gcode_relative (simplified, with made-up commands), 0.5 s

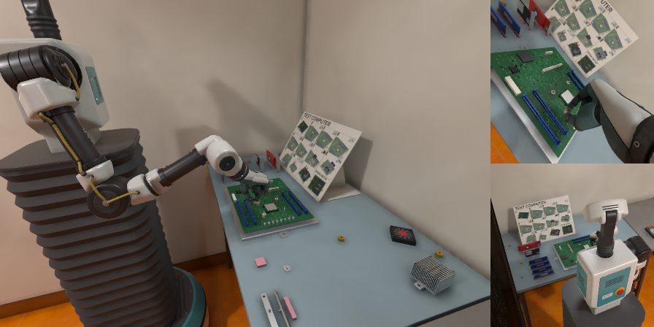R 499 -255 94, 4 2 -100, 94 34 4, 2, tips 15 34 124, 16 58 126, 7 44 67, -10 42 60, -22 40 54. Base. Camera 299 -863 510, 25 88 -41, 95 -30 -6

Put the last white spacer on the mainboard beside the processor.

G91 G1 X68.5 Y-12.5 Z-6.6 A0.0 B-0.2 C-12.3 S0.0
M100 (index) 0.3 -1.8 -1.2
M100 (middle) 0.0 0.0 1.1
